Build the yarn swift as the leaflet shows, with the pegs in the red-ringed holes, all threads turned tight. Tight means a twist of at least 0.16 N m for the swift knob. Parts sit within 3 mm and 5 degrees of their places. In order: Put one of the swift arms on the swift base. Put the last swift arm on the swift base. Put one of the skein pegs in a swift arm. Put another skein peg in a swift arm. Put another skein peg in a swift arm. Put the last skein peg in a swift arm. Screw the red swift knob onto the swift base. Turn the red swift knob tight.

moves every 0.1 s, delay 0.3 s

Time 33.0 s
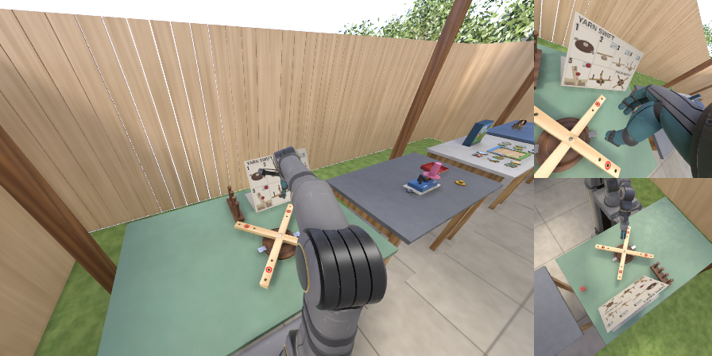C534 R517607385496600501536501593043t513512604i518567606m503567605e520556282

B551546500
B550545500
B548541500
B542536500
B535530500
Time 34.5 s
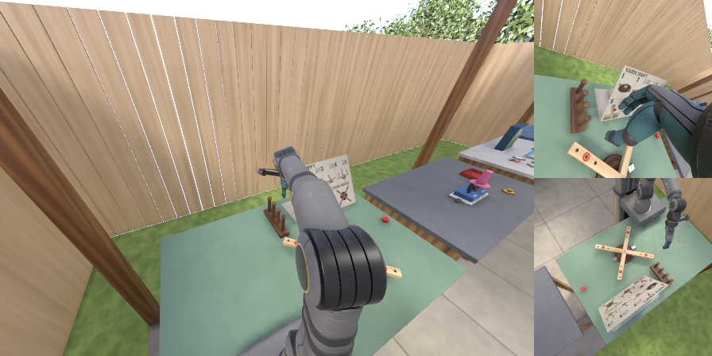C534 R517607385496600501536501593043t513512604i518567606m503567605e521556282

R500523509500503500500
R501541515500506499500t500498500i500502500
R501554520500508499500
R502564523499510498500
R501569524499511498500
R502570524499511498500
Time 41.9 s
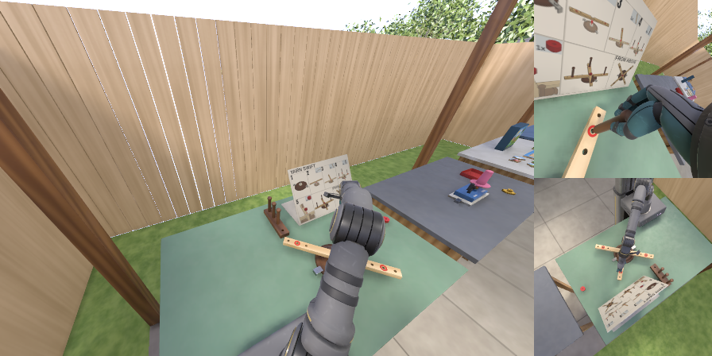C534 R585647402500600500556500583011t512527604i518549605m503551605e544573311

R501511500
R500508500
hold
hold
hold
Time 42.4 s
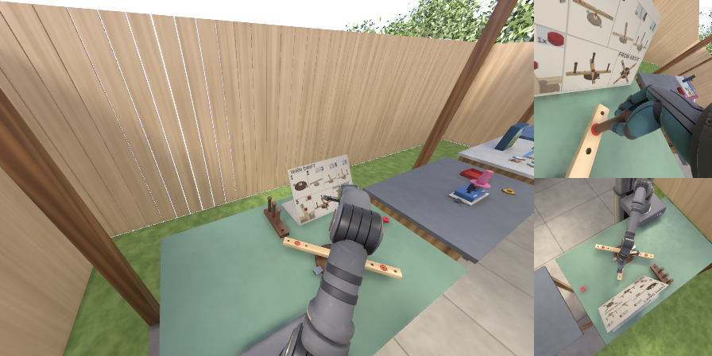C534 R585651402500600500556501583011t512527604i518549605m503551605e544574312

R500500500
Rt501509497i499495498m500496498
hold
hold
R500499500t501505499i500497499m500498499
R500498500t500500501i501500500m500500501
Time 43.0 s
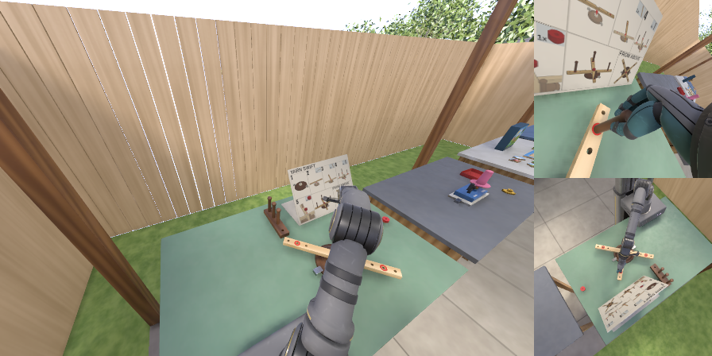C534 R585652402500600500556501583011t513527604i518549605m503551605e544575313

Rt500499500i500501500m500501500
R500497500t500499500i500502500m500502500
Rt500498500i500502500m500503500
Rt500497500i500503500m500503500
Rt500492500i500509500m500508500
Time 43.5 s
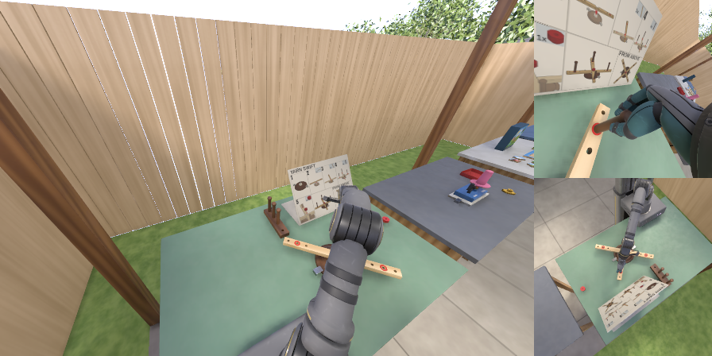C534 R585652402500600500556501583013t513525605i518551605m503552605e544575312

Ri500510500m501509500
Rt500494500
hold
Rm500501500
R499497500t500497500i500503500m500503500
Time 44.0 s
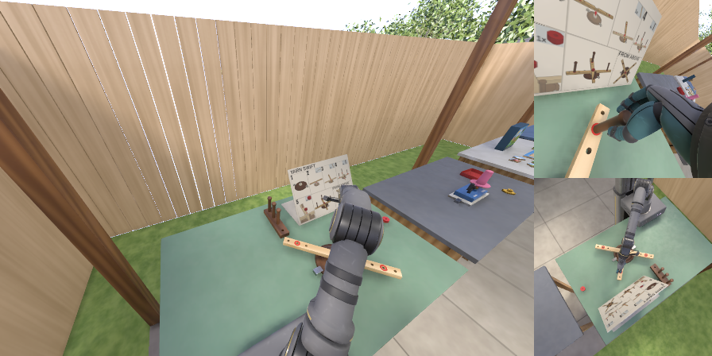C534 R585651402500600500556501583030t512518605i518561605m503561605e544574312

R499491500t500493500i500507500m500507500
R500485500
R500481501
R497479502
R490477505
R478476508
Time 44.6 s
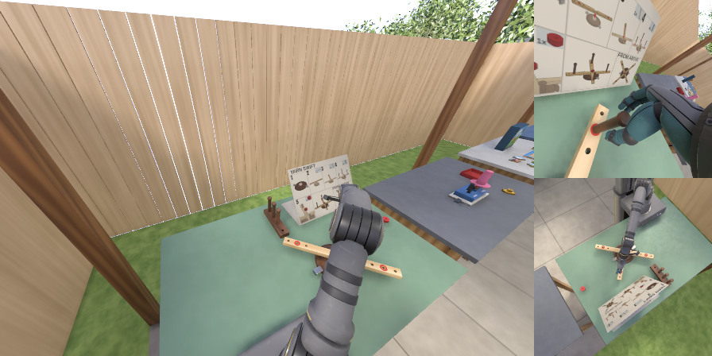C534 R585649402500600500556500583044t512511605i518568605m504568605e544574312

R462476513
R447480515
R435486514
R429493510
R426500504
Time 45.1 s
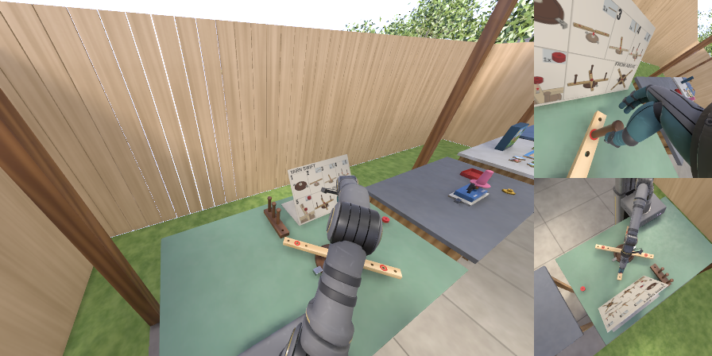C534 R580641404500600500556500583047t512509605i518569605m504570605e541572311

R425506500
R426511497
R426515496
R427517497e473499500
R428519501500500500500e474504505
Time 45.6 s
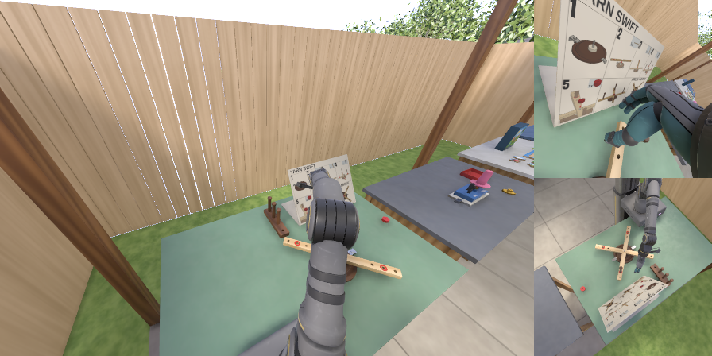C534 R555638407500600500556500583047t512509605i518569605m504570605e529568310

R430520507e475510511
R437519513e476515516
R448516515e479517517
R463512514e485515515
R478507509
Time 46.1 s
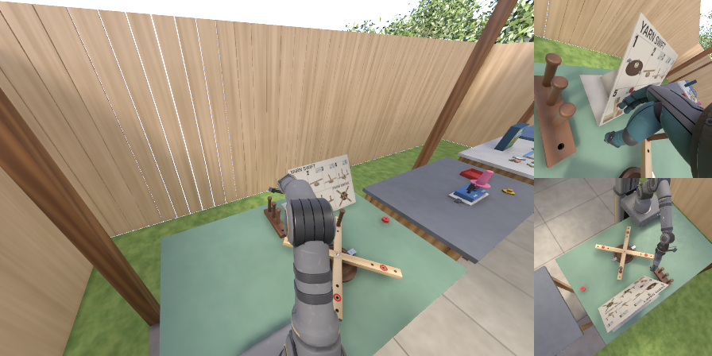C534 R527644407500600500556500583047t512509605i518569605m504570605e518568311

R490503505
hold
hold
hold
hold
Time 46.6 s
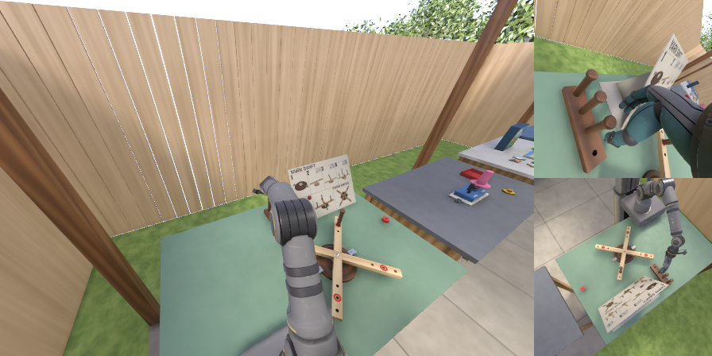C534 R513649411500600500556500583047t512509605i518569605m504570605e513573316

hold
hold
R501500500
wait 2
R501506500t501506500i500495500m500495500
R501513500t501512500i500489500m500489500
R501519500t500512500i500488500m500488500
R500522500t500512500i500488500m500488500
R500522500t500511500i500489500m500489500
R500521500t500503499i500497499m500498499
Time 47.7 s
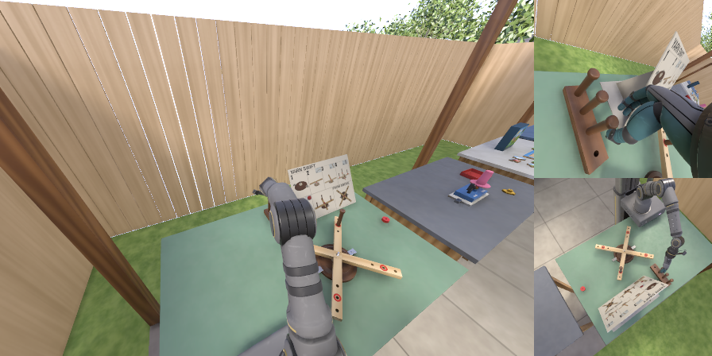C534 R513651411500600500556500583033t513517605i518562605m504562605e512574316

R500516499t501507497i499495498m500499498
Rt501514495i499491497m500495498
Rt501511497i500492498m500495499
Rt500507499i500494499
Rt500508498i500494498
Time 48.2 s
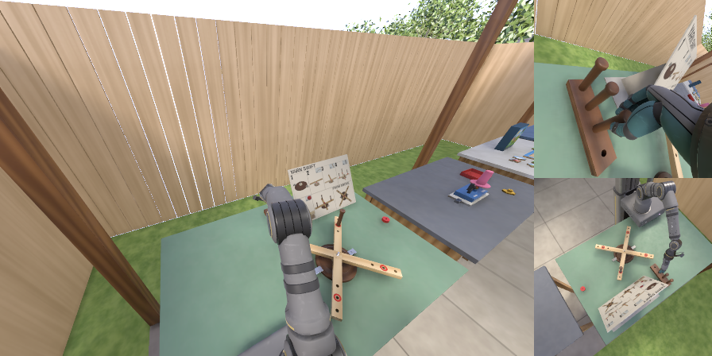C534 R513659411500600500556500583013t513527603i518552605m504553604e511576318

Rt501510497i499493498
Rt501512497m500496499
hold
hold
hold
R501496501
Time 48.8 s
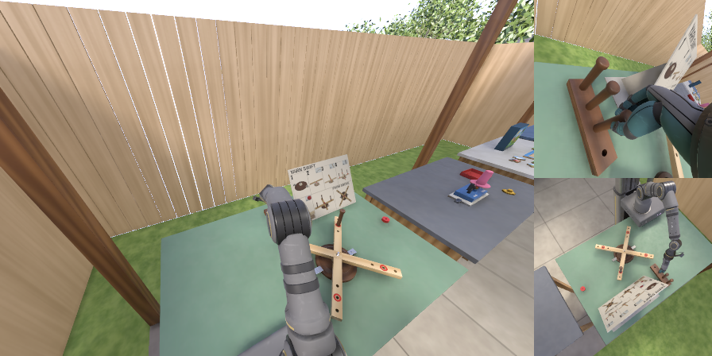C534 R513659411500600500556500583010t513528604i518551605m503552605e511576318

R501490500
R501483500
R502478497
R508475488t500506498i500495498
R515474476
R523472463
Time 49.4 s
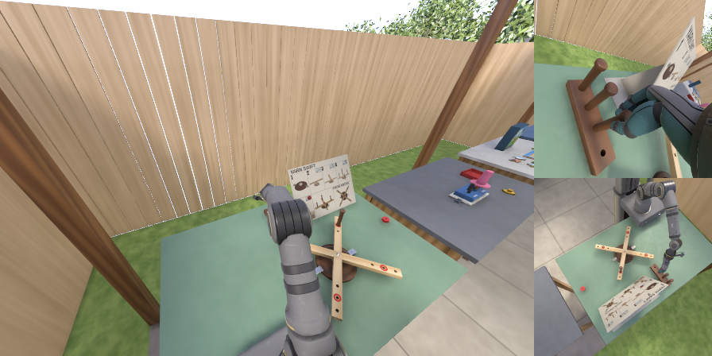C534 R513657411500600500556500583010t513528604i518551605m503552605e511575318

R529472452
R533474446t500509497
R536479442t500510497i499495499m501496498
R536487441t500511496i499494498
R535496443t500511496m500495497
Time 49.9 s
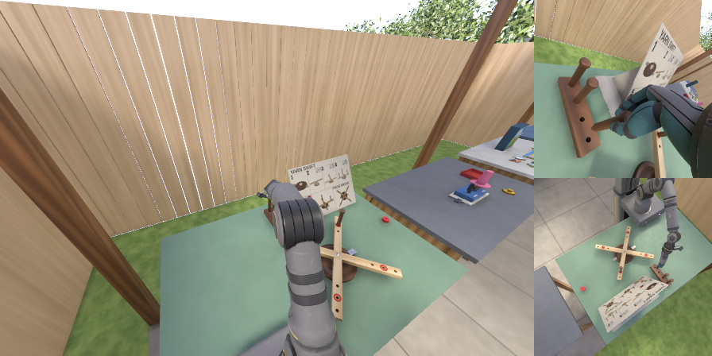C534 R518647402500600500555500583011t513527604i518550605m503551605e515567308

R530504451i500493498
R523508462
R514507476
hold
R503502495
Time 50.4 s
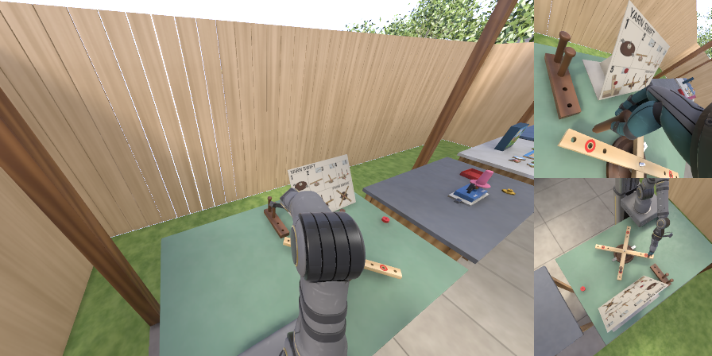C534 R532642381500600501555500583010t512528604i518550605m503551604e520557289

hold
R501500500
hold
R499500501
R496500502
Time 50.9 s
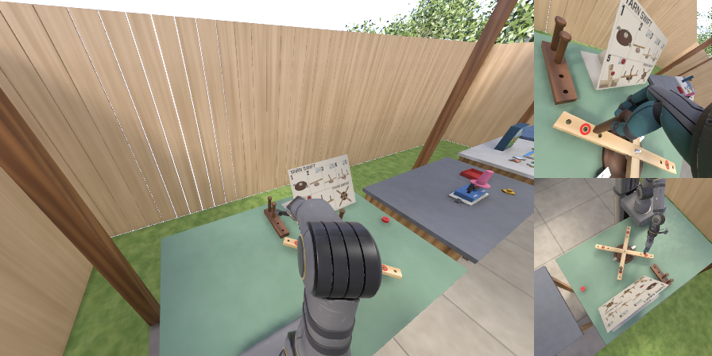C534 R535644374500600500556500583010t512528604i518550605m503551604e521556284

R492501503
R489502504
R487503505
R490505504
R494506503
R498507501
